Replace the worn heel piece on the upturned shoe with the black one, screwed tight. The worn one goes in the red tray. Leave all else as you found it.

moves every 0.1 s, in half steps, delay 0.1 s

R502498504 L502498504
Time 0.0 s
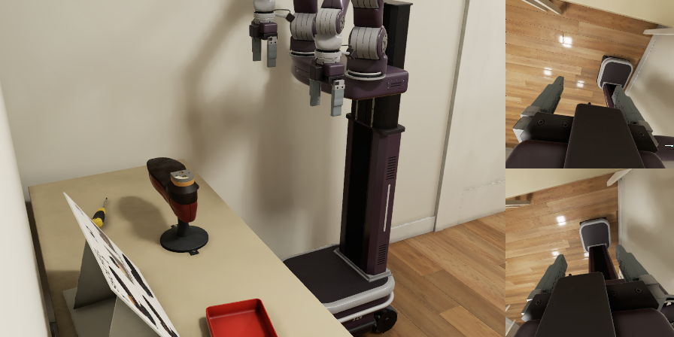C523 R506590683500600499456500590094e534499737 L547605599500600500456499590094e572503647

B502501500
B509504501
B517509503
B526513505
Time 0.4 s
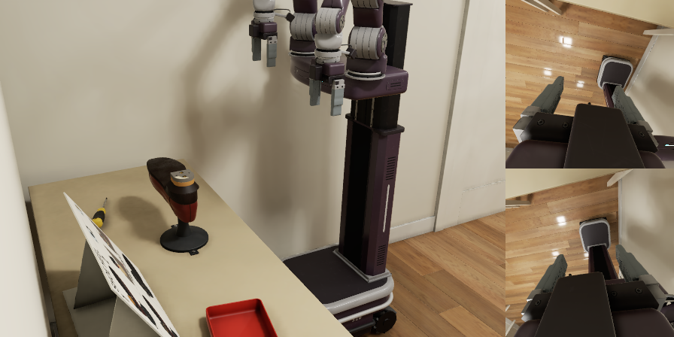C523 R506590682500600499456500590094e533499736 L547605599500600500456500590094e571503646

B534517506
R494502494 L494502494 B541520506
B547524507
B552526509
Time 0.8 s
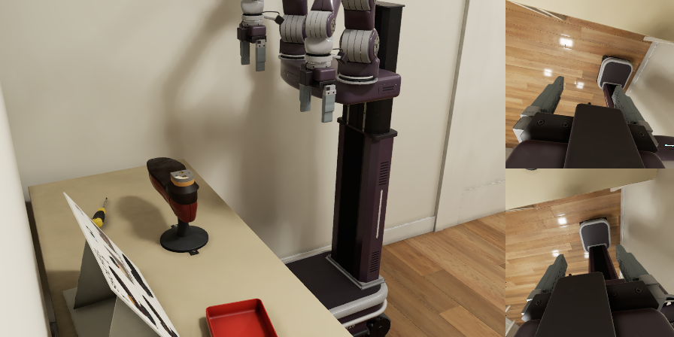C523 R496590666500600499454500589094e523499722 L538605583500600500454499589094e563503633

B557529510
B560530510
B562531510
B563532510
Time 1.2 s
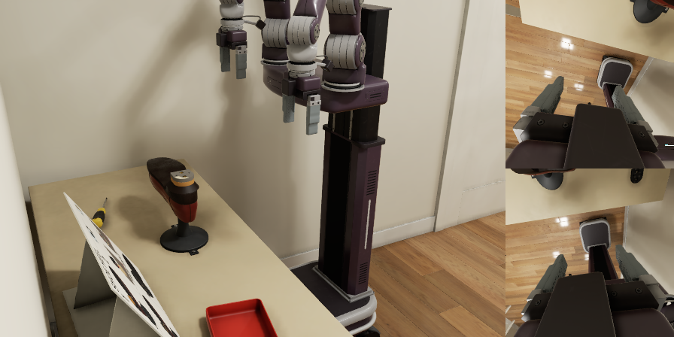C523 R481590641500600499452500588094e507499699 L526605560500600500451499587094e550503611

B562532510
B560530510
B557528509
B553526508
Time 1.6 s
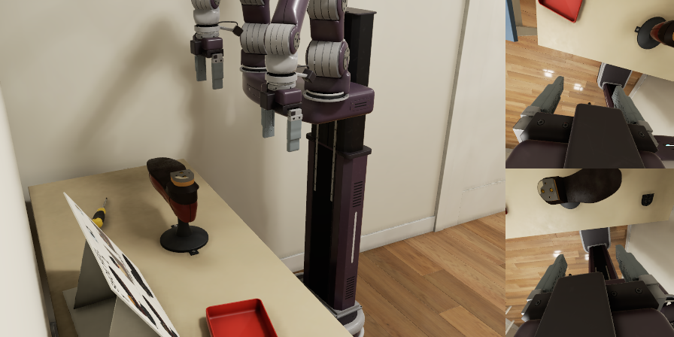C523 R466590614500600500449500586094e491499673 L513606534500600501449499586094e536503587

B548524508
B541521507
B534517505
B525512504
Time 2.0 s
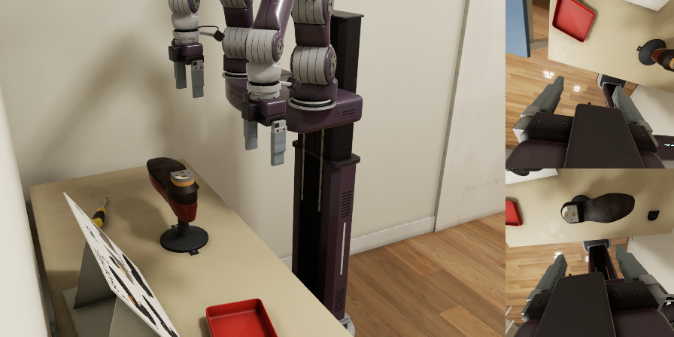C523 R456590596500600500448500585094e478499653 L505605517500600501447499585094e525503567

B517508503
B508504502
hold
hold
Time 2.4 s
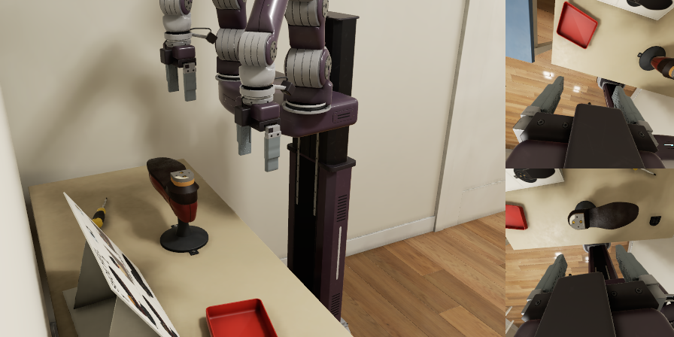C523 R452590588500600500447500585094e473499645 L501605509500600501446499584094e521503560

hold
hold
hold
hold
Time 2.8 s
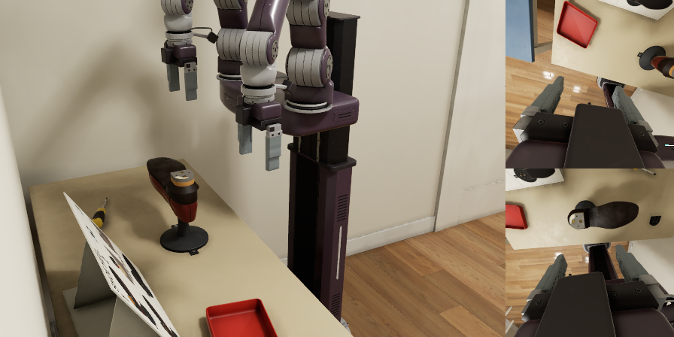C523 R452590588500600499447500585094e473499645 L502605510500600501446499584094e521503560

hold
hold
R483518511500494500478
R463542518500488500500
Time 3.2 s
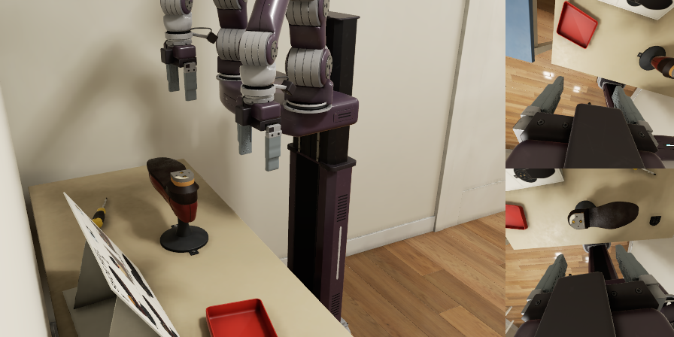C523 R452590588500600499446500584094e473499645 L502605510500600501446499584094e521503560

R443562525500480500500
R428576530500472500500
R422584532498464500500
R422586534498460502500
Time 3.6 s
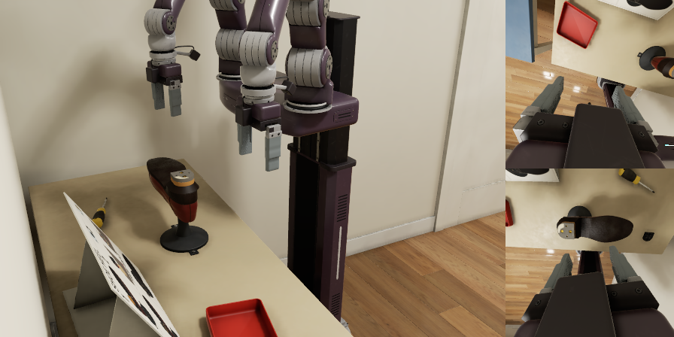C523 R439605593501600500433501574072e466503640 L501605510500600501446499584094e521503560

R422584534500456502500
R422584534500454502500
R422584534498454502500
R420586534498452504500
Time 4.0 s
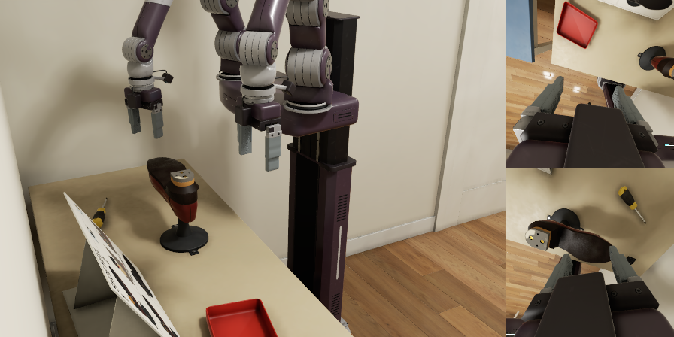C523 R422624600501600500413501549072e453513635 L502605510500600501446499584094e521503560

R420586534500452504500
R422586534500454502500
R422586534498456502500
R424586532498460502500
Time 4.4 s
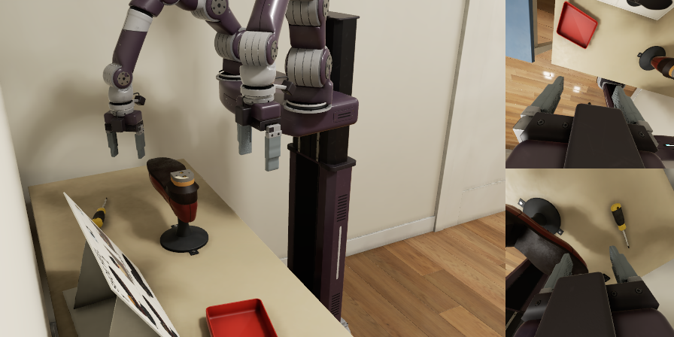C523 R405642606501600500401501516072e437527632 L501605510500600500446499584094e521503560

R424588532500464504500
R426590532500470504500
R430592528500480502500
R435592527498488502500
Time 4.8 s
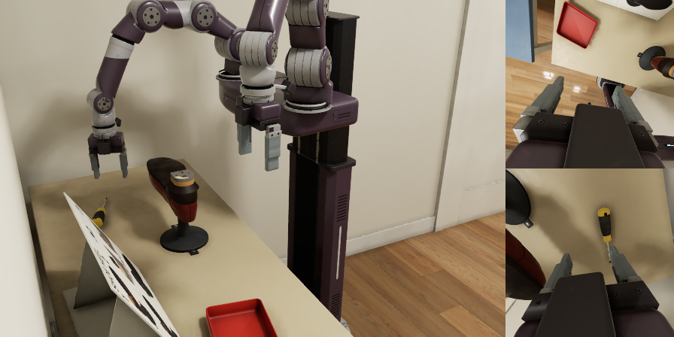C523 R389662613501600500400501492072e423545634 L501605510500600500446499584094e521503560

R449582521
R467562514
R482540509500500504500
R494522504
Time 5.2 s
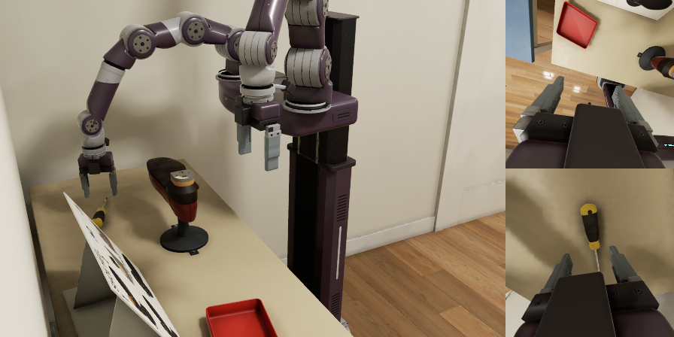C523 R379678616501600500401501489072e416564636 L501605510500600500446499584094e521503560

R498508500
R500502500
hold
hold
hold
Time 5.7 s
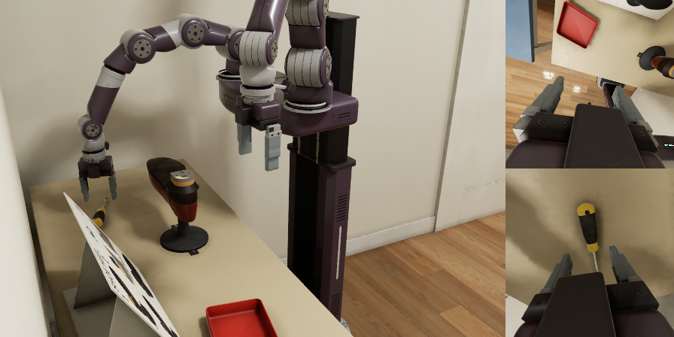C523 R379680616500600500401500488072e415567636 L501605510500600501446499584094e521503560

hold
R502496502
hold
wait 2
R500514502500500500486
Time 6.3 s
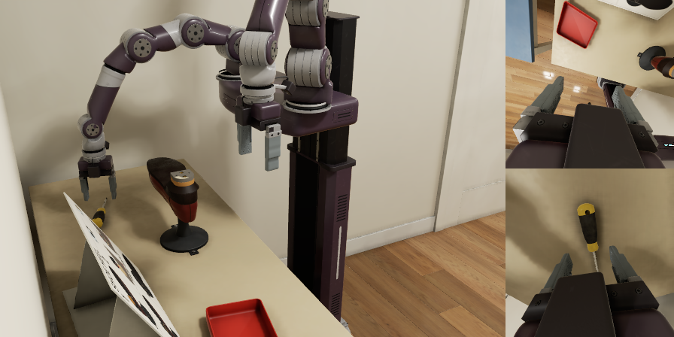C523 R379680616500600500401500488072e415567636 L501605510500600501446499584094e521503560

R498530504
R496546504
R496554502
R498548502
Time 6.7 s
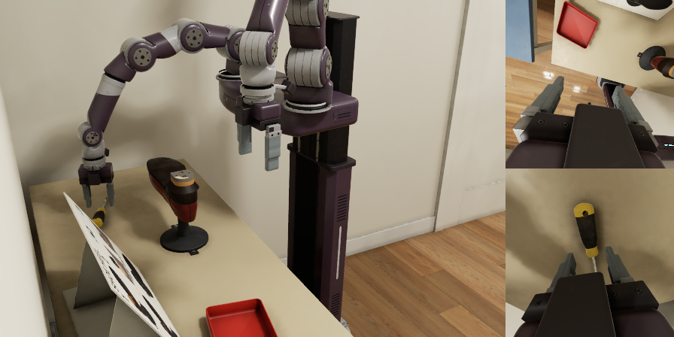C523 R378687617500600500401500488058e415573636 L501605510500600501446499584094e521503560

R500534502
R500518502
R502506502
R502502502
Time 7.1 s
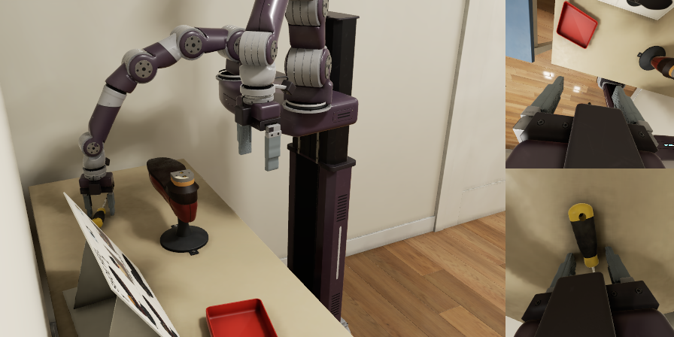C523 R377694617500600500401500488058e415582637 L501605510500600501446499584094e521503560

hold
hold
R502500502500500500460
R502500502500500500460
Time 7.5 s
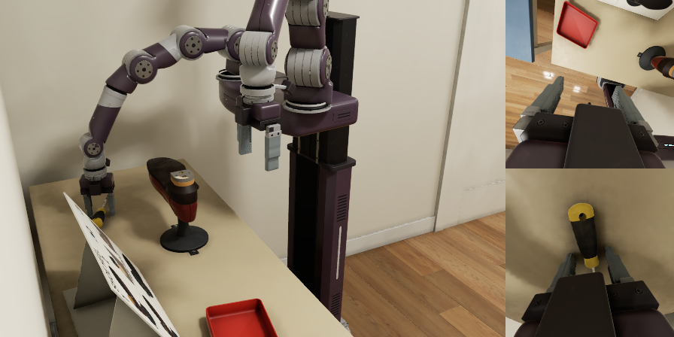C523 R378694617500600500401500488053e415582637 L501605510500600501446499584094e521503560

R500498502500500500463
hold
hold
R502498500
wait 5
R500484502
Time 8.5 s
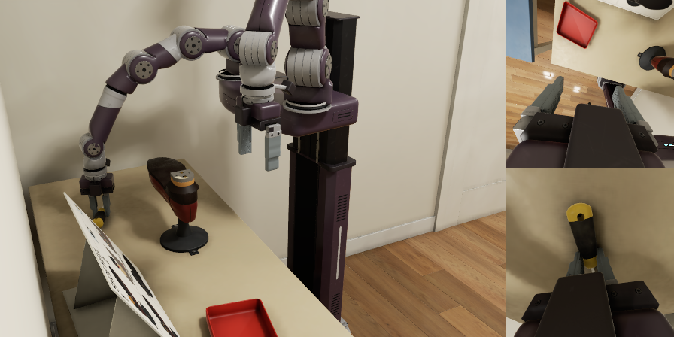C523 R378694617500600500401500488027e415582637 L501605510500600501446499584094e521503560

R504468498
R525442477500492500500
R548418454498486502500
R557408443491492514500
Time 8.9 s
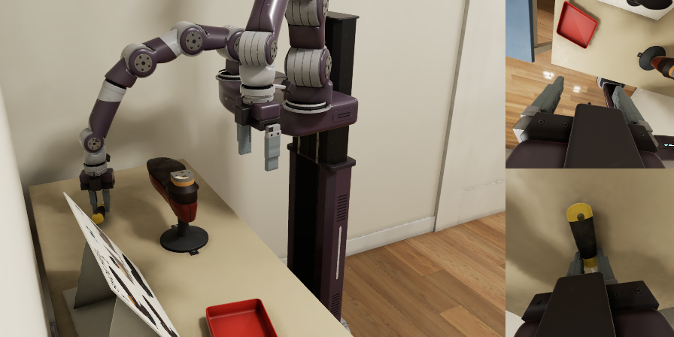C523 R379688615500600500401499486027e416575635 L501605510500600500446500584094e521503560

R557406439481498525500
R555408439472494533500
R553406439466488538500
R555406439458494540500
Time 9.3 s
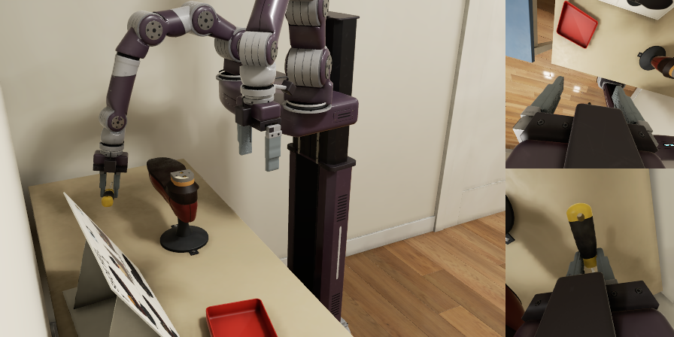C523 R391669602482598487404480483027e426551629 L502605510500600501446499584094e521503560

R559404437448504535500
R563400439435516527500
R565398441423524518500 L498498506500502500486
R569398448415522508500 L487494527500508500500
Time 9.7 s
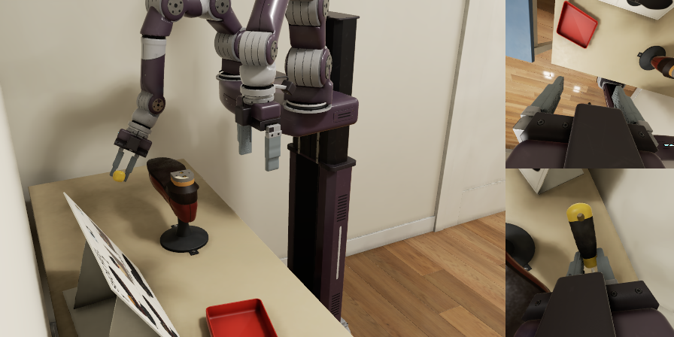C523 R403648589457578455413452499027e441536628 L501605510500600501446499584094e521503560

R573398452412516499500 L473490553500518500500
R576398458414508492500 L458486578498534500500
R580398462417502486500 L447484599500548500500
R586400466425492482500 L444484609500558500500
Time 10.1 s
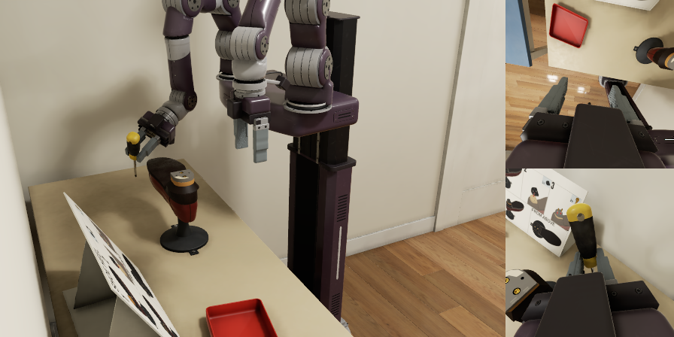C523 R419626578448540425415463539027e452535626 L496604519500600500458500591080e520501566

R590404469437486481500 L444484607500562502500
R594412471455480482500 L442484607502562502500
R598426471473476487500 L440484607502560500500
R585460476486476493500 L438484605502550500500
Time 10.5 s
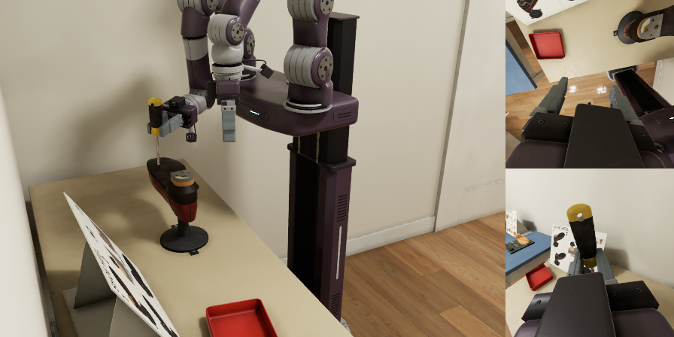C523 R437607571458510410409495541027e462533625 L483601542500600499501501600080e520497579

R565494483496482498500 L433484601504536502500
R535512490498488500500 L417488586504520502500
R514514495 L406494569
R502510500 L411498549
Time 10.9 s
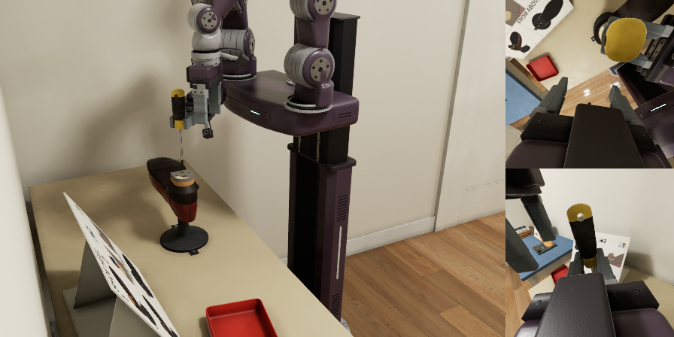C523 R451603567470505405404500530027e469532624 L469598562500600498529501596080e517497586

L428498530
L455498518
L477498511
L492498506
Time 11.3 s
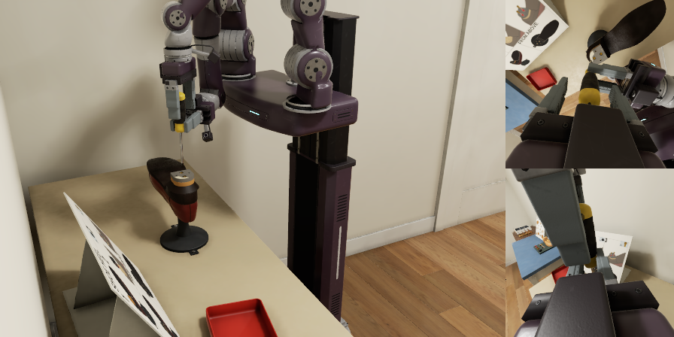C523 R451604567471505404404500529027e469533623 L454598569501600499529501596080e508499586

hold
hold
hold
hold
hold
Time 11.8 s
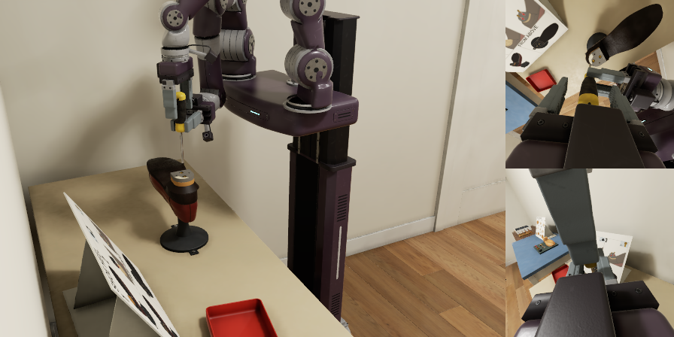C523 R452604567471505404404500529027e469533623 L452598570500600500529500596080e507500585

L502498504
L504496504
hold
L502498502
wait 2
L506494500500500502460
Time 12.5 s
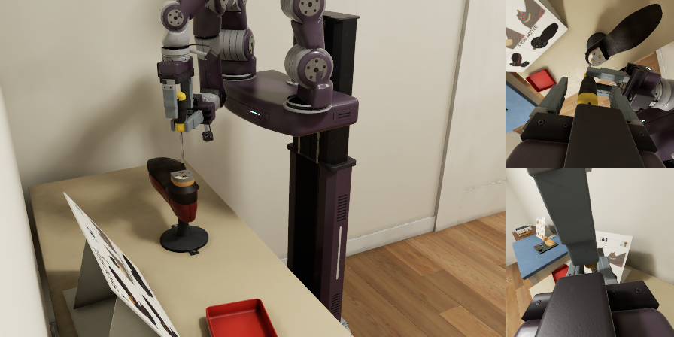C523 R452604567471505404404500529027e469533623 L452597570500600500529500596080e507499586

L512490499
L510492499500500502500
hold
hold
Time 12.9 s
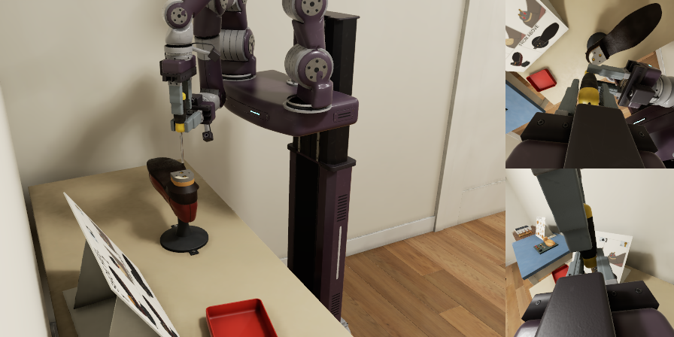C523 R452604567471505404404500529027e469533623 L454596569499600500529500596040e509499586

L500500502500500500460
hold
R500498500500500500500
hold
hold
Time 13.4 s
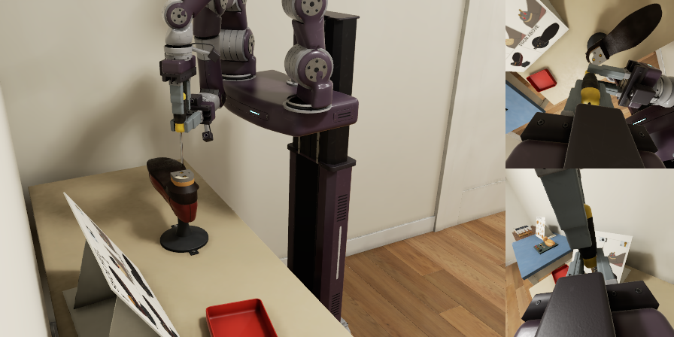C523 R451604567471505404404500529027e468533623 L454596569499600500529501596029e509499586

hold
R502498502500500500540
R502498502500500500540
R502498502500500500535
hold
R504508508508500496524
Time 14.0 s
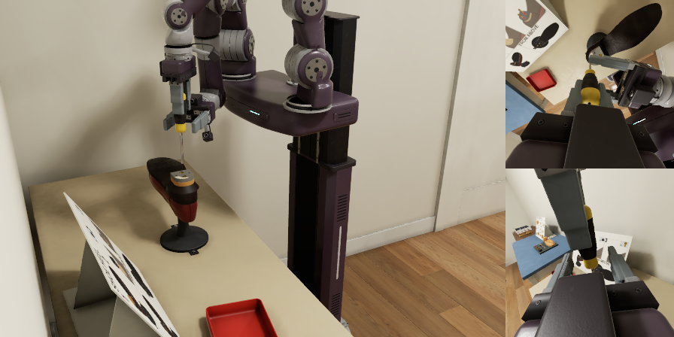C523 R451604567471505404404500529070e468533623 L454597569499600500529500596029e509499586

R505528520520500493500
R506544530535502490500 L497498514
R508554536547502486500 L488498535
R510558541555500483500 L484504545
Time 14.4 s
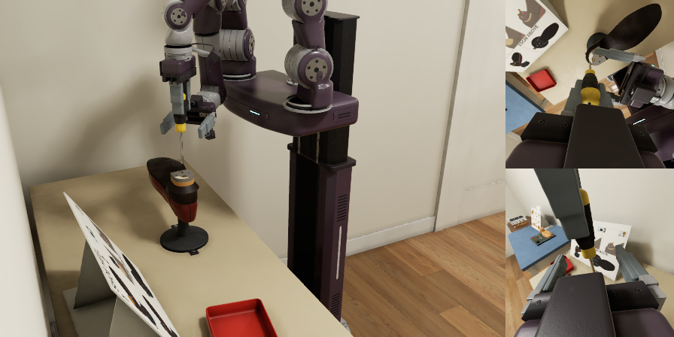C523 R452610570471520406404500529094e469530625 L453597570499600500529500596029e509499586

R510558545559500483500 L486514541
R510552543553502485500 L490518530
R510544535543502486500 L497512514500500498500
R507534526531502490500 L500506504
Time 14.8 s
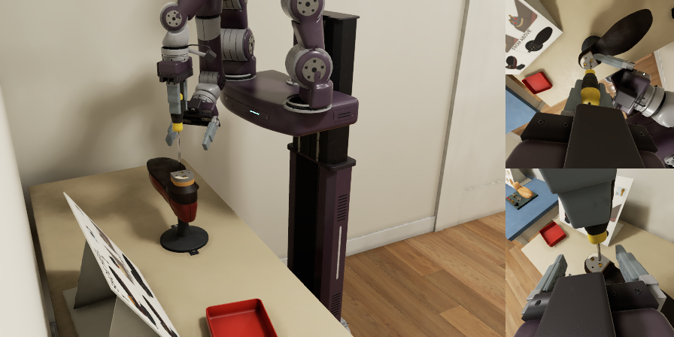C523 R454622579475558422405500530094e470521629 L450599578499600500529501596029e506500588

R505524518520500495500
R503512512510500497500 L502500502
R502504506
hold
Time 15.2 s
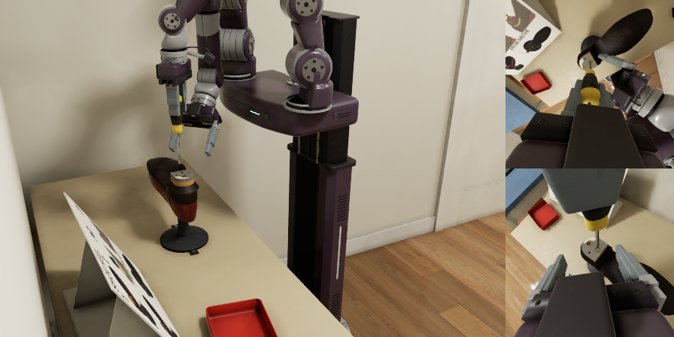C523 R455628583478571433405500531094e470519629 L450600579500600500529500596029e504500588

hold
hold
L502504500500544500500
L500508500500590500500
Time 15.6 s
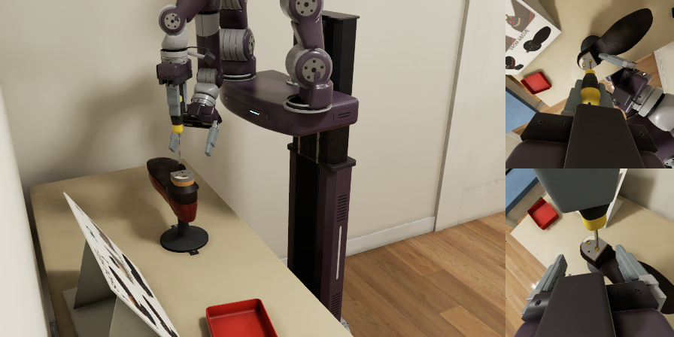C523 R455628583479571433405500531094e469519629 L450601579500600500532500595029e504500588

L500508500500608500500
L502504500500606500500
L502500502498606500500
L502498502498608500500
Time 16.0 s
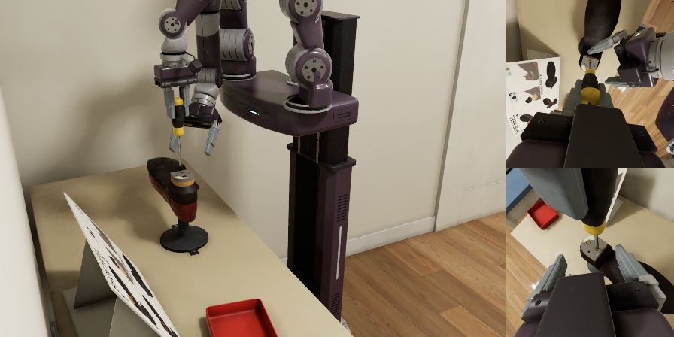C523 R455628583479571433405500531094e469519629 L450602578500600500590500544029e503501588

L502498502500608500500
L502498502500606498500
L502498502500606500500
L502498502500608500500
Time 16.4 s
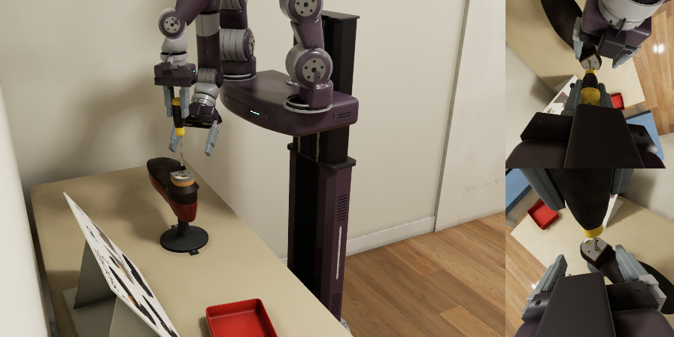C523 R455628583479571433405500531094e469519629 L450602578500600500594500466029e503501588

L502498500500608500500
L502498500500602500500
L502498502500564500500
hold
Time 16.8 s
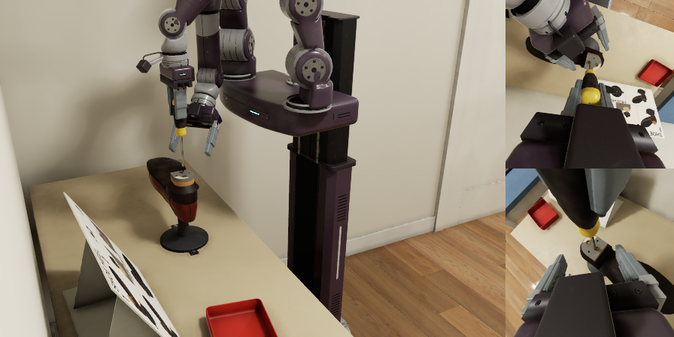C523 R455628583479571433405500531094e469519629 L450602578500600500546500411029e503501588

hold
hold
L496500502500500500500
L492504502500502500500
L494502502
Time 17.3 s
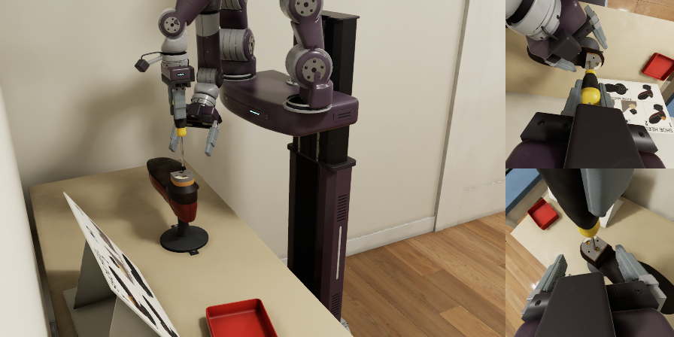C523 R455628583479571433405500531094e469519629 L450603578500600500542500409029e503501588

L498500502
L500504502
L502510500500492500500
L504506500500450500500
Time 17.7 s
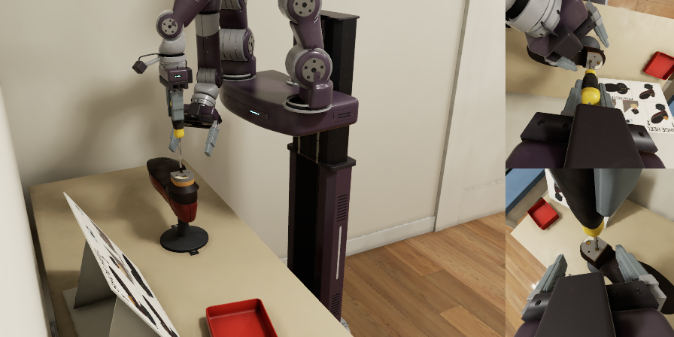C523 R455628583479571433405500531094e469519629 L448604578500600500541500409029e501502588

L504504500500406502500
L504502500500384500500
L504502500500378500500
L506502500500378500500
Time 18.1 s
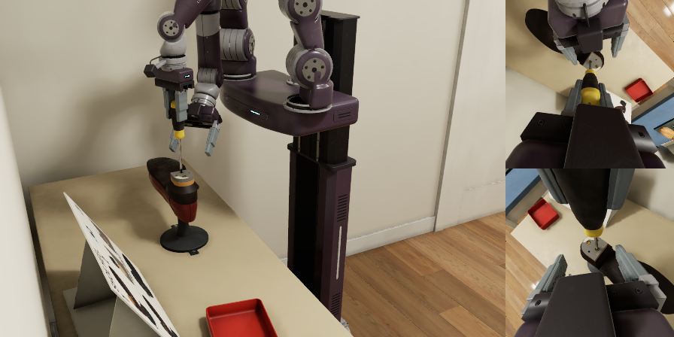C523 R455628583479571433405500531094e469519629 L449604578500600500584500446029e501502588

L506502500500380502500
L506502502500380502500
R502498500 L504502502500380500500
L504502504502380500500
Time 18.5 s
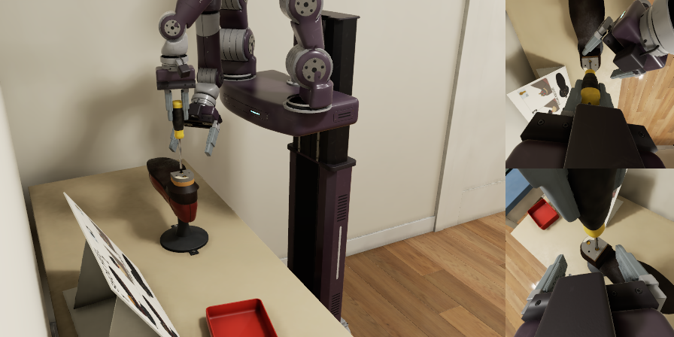C523 R455628583479571433405500531094e469519629 L450604578500600500595500532029e502502588

L504502504502378502500
L502502506500378502500
L502502506500378502500
L500502506500378502500
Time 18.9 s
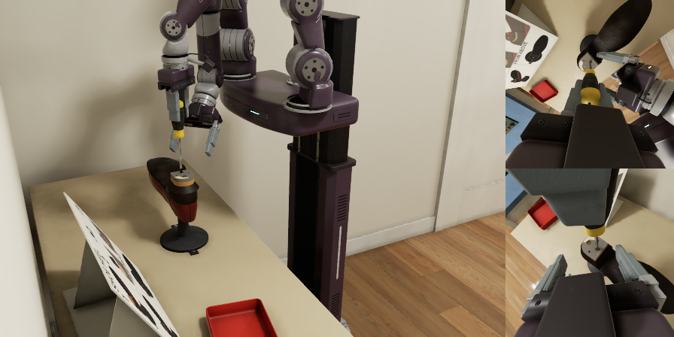C523 R455628583479571433405500531094e470519629 L450604579500600500535500594029e503502588

L500502504502378502500
L498502504502378502500
L498502504502380502500
L498502504500378502500
